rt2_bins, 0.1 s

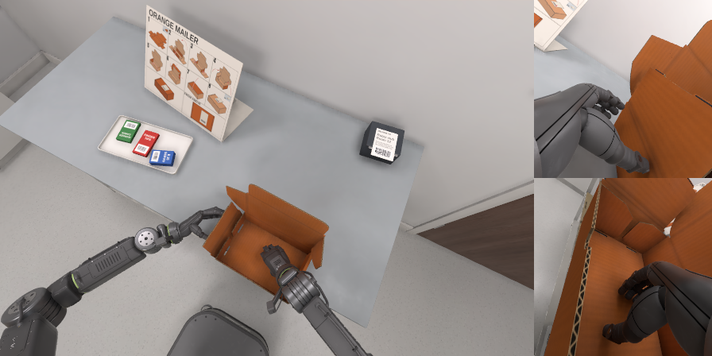R 492 -16 15, 1 1 -100, 49 87 1, 45, tips 12 10 104, 17 67 106, 3 68 105, -10 69 103, -23 70 92. L 507 168 72, 19 -97 -16, -98 -18 -4, 71, tips 13 3 105, 17 -81 105, 4 -81 105, -10 -82 102, -23 -80 90. Base. Camera 419 -19 851, 35 16 -92, 47 -88 2

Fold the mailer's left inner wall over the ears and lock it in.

0 128 128 128 128 128 128 113 128 129 128 128 128 128 128 128 128 128 128 128 128 128 128 128 127 132 137 97 128 48 128 126 128 128 130 128 128 131 128 128 130 128 128 128 128 128 128 128
